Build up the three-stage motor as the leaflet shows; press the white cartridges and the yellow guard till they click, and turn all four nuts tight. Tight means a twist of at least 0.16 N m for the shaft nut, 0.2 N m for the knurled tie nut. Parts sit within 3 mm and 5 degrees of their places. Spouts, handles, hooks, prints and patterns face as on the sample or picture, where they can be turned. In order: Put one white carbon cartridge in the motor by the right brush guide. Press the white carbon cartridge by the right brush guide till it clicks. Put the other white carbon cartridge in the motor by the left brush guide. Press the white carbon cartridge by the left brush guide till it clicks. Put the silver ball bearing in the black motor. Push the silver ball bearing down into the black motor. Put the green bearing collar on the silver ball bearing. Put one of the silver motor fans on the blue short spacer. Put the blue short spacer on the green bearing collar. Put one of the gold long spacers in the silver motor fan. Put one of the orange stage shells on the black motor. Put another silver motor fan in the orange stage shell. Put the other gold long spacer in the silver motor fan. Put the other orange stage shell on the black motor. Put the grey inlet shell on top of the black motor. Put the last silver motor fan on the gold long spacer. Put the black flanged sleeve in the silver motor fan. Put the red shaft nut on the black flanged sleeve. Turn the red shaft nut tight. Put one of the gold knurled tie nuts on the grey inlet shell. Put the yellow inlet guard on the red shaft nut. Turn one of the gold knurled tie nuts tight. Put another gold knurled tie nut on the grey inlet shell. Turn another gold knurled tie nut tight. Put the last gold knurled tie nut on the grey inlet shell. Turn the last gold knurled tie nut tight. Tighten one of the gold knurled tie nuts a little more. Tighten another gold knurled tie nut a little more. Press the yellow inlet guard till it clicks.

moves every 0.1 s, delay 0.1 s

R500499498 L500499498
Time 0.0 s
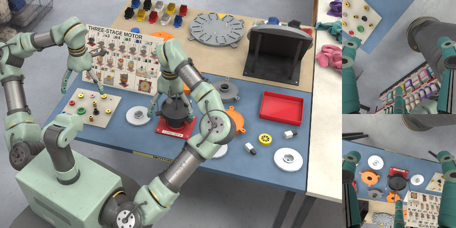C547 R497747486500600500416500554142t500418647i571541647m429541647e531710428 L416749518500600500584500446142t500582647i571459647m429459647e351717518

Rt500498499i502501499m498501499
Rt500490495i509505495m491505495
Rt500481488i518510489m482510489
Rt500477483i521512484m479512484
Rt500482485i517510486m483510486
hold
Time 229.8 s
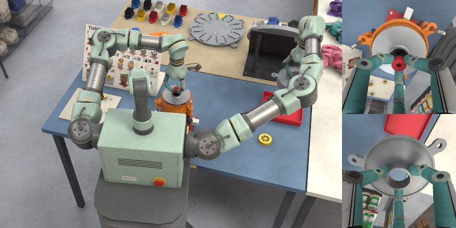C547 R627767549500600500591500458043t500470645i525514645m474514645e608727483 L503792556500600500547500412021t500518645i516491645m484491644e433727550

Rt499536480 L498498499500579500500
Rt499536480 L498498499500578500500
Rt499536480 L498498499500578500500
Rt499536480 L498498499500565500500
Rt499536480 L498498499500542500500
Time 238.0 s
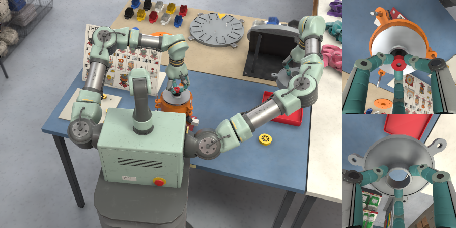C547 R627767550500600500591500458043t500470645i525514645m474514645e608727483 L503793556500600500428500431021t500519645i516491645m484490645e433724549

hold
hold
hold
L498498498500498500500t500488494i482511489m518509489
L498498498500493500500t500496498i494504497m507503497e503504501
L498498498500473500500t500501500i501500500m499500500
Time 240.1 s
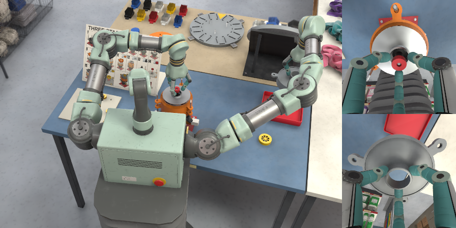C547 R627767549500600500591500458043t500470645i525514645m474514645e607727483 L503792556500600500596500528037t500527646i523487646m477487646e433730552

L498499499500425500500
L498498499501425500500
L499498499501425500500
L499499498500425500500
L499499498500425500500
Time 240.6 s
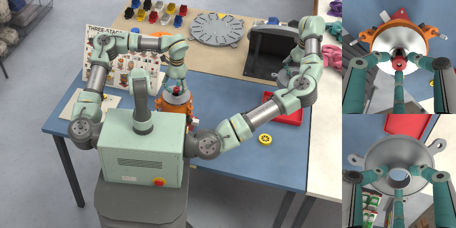C547 R627767549500600500591500458043t500470645i525514645m474514645e608727483 L503792556500600500524500597037t500527646i523487646m477487646e433734553

L499499499500425499500
L498499499500424500500
L498499499500424500500
L498499499500424500500e504517504
L499499499500425500500
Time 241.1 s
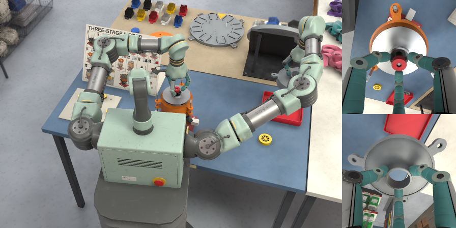C547 R627767549500600500591500458043t500470645i525514645m474514645e608727483 L503792556500600500428500569037t500527646i523487646m477487646e433738554

L499499498500425500500
L499498499500429500500
L499498499501448500500
hold
hold
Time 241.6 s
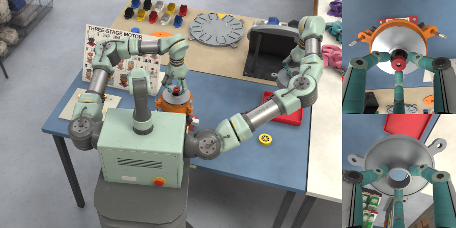C547 R627767549500600500591500458043t500470645i525514645m474514645e608727483 L503792556500600500403500477038t500527646i523487646m477487646e433744555

hold
hold
hold
Lt500492500i493504500m506504500
L499499499500502500500t500498499i498501499m502501499
L499499499500503500500t500491497i488506496m511507496
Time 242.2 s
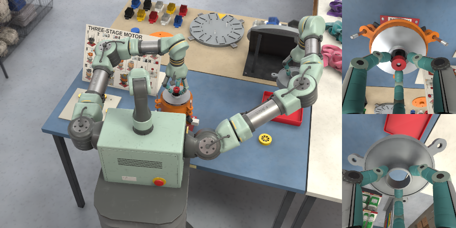C547 R627767549500600500591500458043t500470645i525514645m474514645e608727483 L503792556500600500405500469032t500524646i521488646m479488646e434744555

L499499499500506500500t500496500i496502500m503502500
L498499499500514500500t500498501i498501501
L498499498500524500500t500499500i497502499m503502499
L498499499500542500500t500491495i486508492m515508492
L498499498500559500500t500483490i477514484m524513484
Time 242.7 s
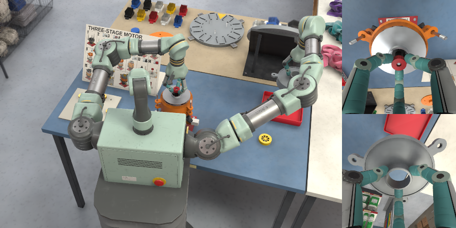C547 R627767549500600500591500458043t500470645i525514645m474514645e608727483 L503792556500600500401500486024t500520646i517489646m482491646e434743555

L498499499500571500500t500482490i477515484m525513483
L498498499500576500500
Rt499537479 L498498499500578500500m524512485
Rt499537479 L498498499500578500500m524511485
Rt499537479 L498498499500579500500
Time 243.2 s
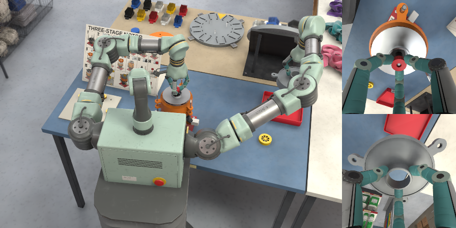C547 R627767549500600500591500458043t500470645i525514645m474514645e608727483 L503793556500600500433500574021t500519645i516490645m484492645e433738554

Rt499537479 L498498499500578500500e502492497
Rt499537479 L498498499500579500500
Rt499537479 L498498499500578500500
Rt499537479 L498498499500579500500
Rt499537479 L498498499500578500500
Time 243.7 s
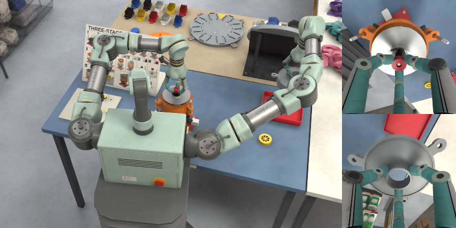C547 R627767549500600500591500458043t500470645i525514645m474514645e607727483 L503793556500600500535500594021t500518644i516490645m484491645e432734553

Rt499537479 L498498499500578500500
Rt499537479 L498498499500578500500
Rt499537479 L498498499500579500500
Rt499537479 L498498499500579500500
Rt499537479 L498498499500579500500
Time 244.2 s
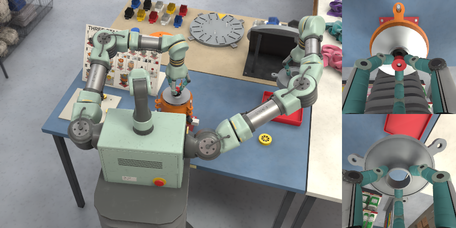C547 R627767549500600500591500458043t500470645i525514645m474514645e607727483 L503793556500600500599500512021t500519645i516491645m484491645e433730551

Rt499537479 L498498499500578500500
Rt499537479 L498498499500578500500
Rt499537479 L499498499500578500500
Rt499537479m543471462 L499498499500579500500
Rt499537479 L499498498500579500500m524510485
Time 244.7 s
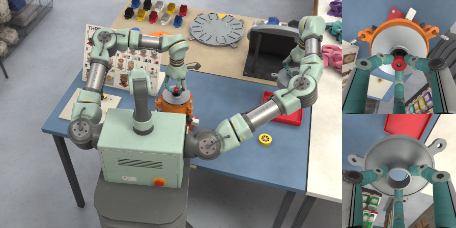C547 R627767549500600500591500458043t500470645i525514645m474514645e607727483 L503793556500600500557500418021t500519645i516491645m484491645e433727550

Rt499537479 L498498498500579500500
Rt499537479 L498498498500579500500
Rt499537479 L498498499500578500500
Rt499537479 L498498499500574500500
Rt499537479 L499498499500554500500
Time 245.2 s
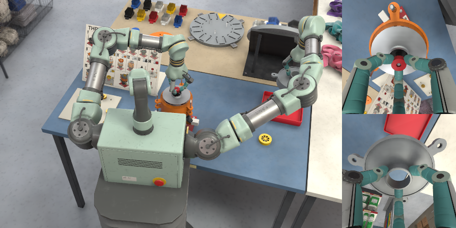C547 R627767550500600500591500458043t500470645i525514645m474514645e607727483 L503793556500600500453500412021t500518644i516491645m485491645e433725549

Rt499537479i464477473 L499498498500531500500
Rt499537479
Rt499537479
Rt499537479m544470461
Rt499537479
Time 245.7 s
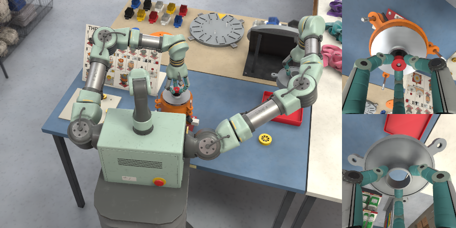C547 R627767550500600500591500458043t500470645i525514645m474514645e607727483 L503793556500600500424500435021t500519644i516491645m484491645e433724549

Rt499537479
Rt499537479m543471462 Lt500488494i482511489m518509489
Rt499537479 L498498498500498500500t500496498i494504497m507503497
Rt499537479 L498498498500493500500t500501500i501500500m499500500e501505502
Rt499537479 L498498499500473500500t500502500i502499500m498499500
Rt499537479m543470462 L499498499500451500500t500503500i502499500m498499500
Rt499537479 L498498499500433500500
Rt499537479 L499499499500426499500i501499500
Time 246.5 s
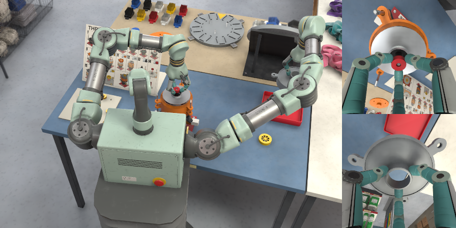C547 R627767549500600500591500458043t500470645i525514645m474514645e607727483 L503793556500600500449500414027t500522645i519490645m482489645e433725549

Rt499537479 L499499499501424499500
Rt499537479 L499499499501424500500t500502501i502498501m497499501
Rt499537479 L498499499500423500500
Rt499537479 L498499499500423500500t500502501i502499501
Rt499537479 L498499499500423499500t500502501i502499501m498499501e501509504
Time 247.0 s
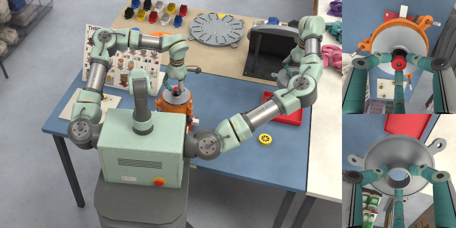C547 R627767549500600500591500458043t500470645i525514645m474514645e607727484 L503793556500600500549500413032t500524645i521488646m479488646e433726550

Rt499537479i463478473 L498499499500424500500t500502501m498499501
Rt499537479 L499499499500424500500i502499500
Rt499537479 L499499499500423500500t500502500
Rt499537479 L499499499501423500500m499499500
Rt499537479m543471463 L499498498501423500500t500501500
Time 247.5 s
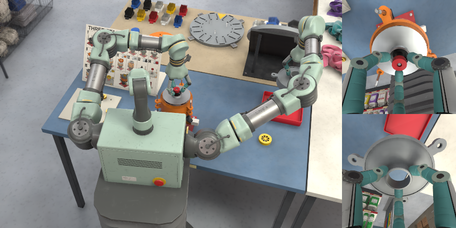C547 R627767549500600500591500458043t500470645i525514645m474514645e607727483 L503793556500600500600500501037t500526646i523487646m478487647e433729551

Rt499537479 L498498498501423500500
L498498498500423500500e501512504
L498499499500423499500
L499499499500424499500
L499499499500424500500
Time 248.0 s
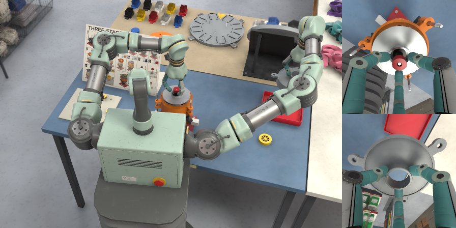C547 R627767549500600500591500458043t500470645i525514645m474514645e608727483 L503793556500600500547500588038t500527646i523487646m477486647e433732552

L499499499500424500500
L499499499500423500500
L499499499500427500500
L498499499500447500500
L498499499500470500500
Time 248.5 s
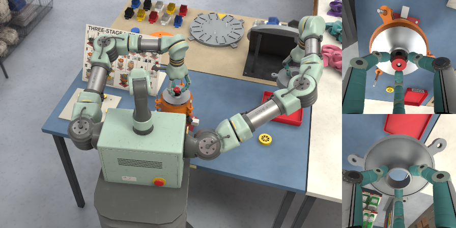C547 R627767549500600500591500458043t500470645i525514645m474514645e607727483 L503793556500600500447500585038t500527646i523487646m477486647e433736554

hold
hold
L499499498
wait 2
L499499499500501500500t500492500i493504500m507505500
L499498499500502500500t500498500i498501500m503502499
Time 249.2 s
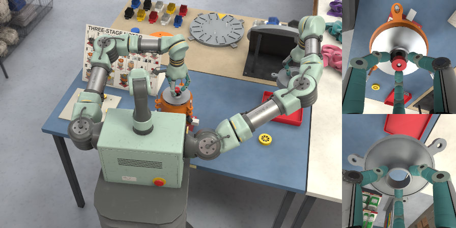C547 R627767549500600500591500458043t500470645i525514645m474514645e607727483 L503793556500600500434500575038t500527646i523487646m477486647e433737554

L499498499500504500500t500491497i488507496m512507495
L498498499500506500500t500495500i496502500m505503500
L498499499500514500500t500497501m500500501
L498499499500523500500t500498499i495503498m505502498
L498500499500541500500t500489494i485510491m517509490
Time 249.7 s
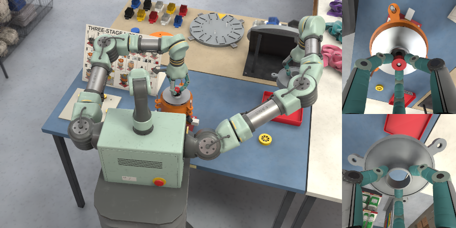C547 R627767549500600500591500458043t500470645i525514645m474514645e607727483 L503793556500600500441500581025t500520647i517489647m482490647e433737554

L499499499500556500500t500482489i476515483m526514482
L499499499500567500500t500482490m526514483
L499498499500571500500
L498498499500572499500m525513484e501495498
L498498499500572499500
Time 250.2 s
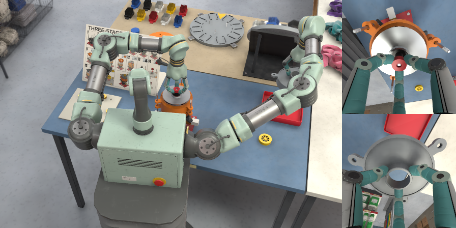C547 R627767549500600500591500458043t500470645i525514645m474514645e607727483 L503793556499600500517500599021t500519645i516491645m484491645e433733553

L498498499500572499500
L499498498500573500500
L499498498500573500500
L499498498500569500500
L498498499500550500500
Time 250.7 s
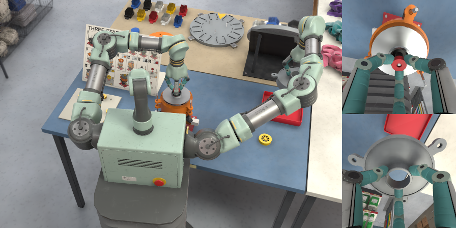C547 R627767549500600500591500458043t500470645i525514645m474514645e607727483 L503793556500600500596500529021t500519645i516491645m484491645e433730551

L498498499500529500500
hold
hold
hold
hold
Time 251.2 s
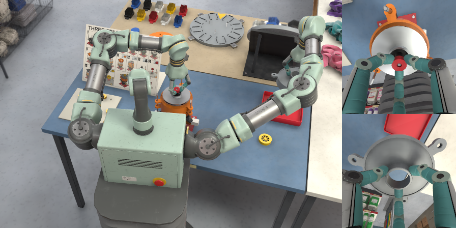C547 R627767549500600500591500458043t500470645i525514645m474514645e607727483 L503793556500600500600500504021t500519645i516491645m484491645e433729551

L499498498500515500500t500478487i471516479m530516478
L499498498500528500500t500477486i470516477m531517476
L498498498500528500500t500476486i469517477
L498498499500518500500m531517476
hold
hold
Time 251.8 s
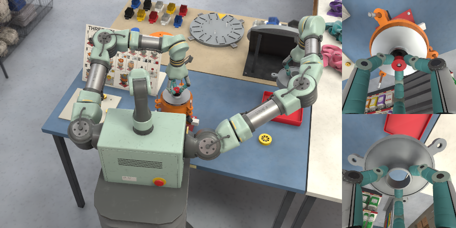C547 R627767550500600500591500458043t500470645i525514645m474514645e607727483 L503793556500600500597500477021t500518645i516491645m484491645e433728551

hold
hold
L498498498500515499500
L498498498500528499500
L498497498500529500500
hold
